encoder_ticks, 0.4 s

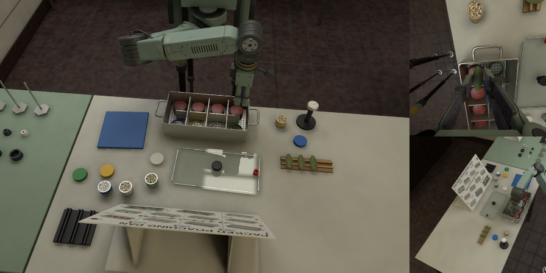R joints 41 107 -61 123 -60 103 5, 535 146 122, 1 0 -100, 100 -9 1, 23. Torso joints 609. Base. Camera 1271 95 933, -57 -6 -82, -10 99 0
2517,3262,1353,3448,1366,3222,2104,23,609,0,0,2048

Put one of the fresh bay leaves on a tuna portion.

2548,3254,1348,3481,1368,3208,2046,21,609,0,0,2048
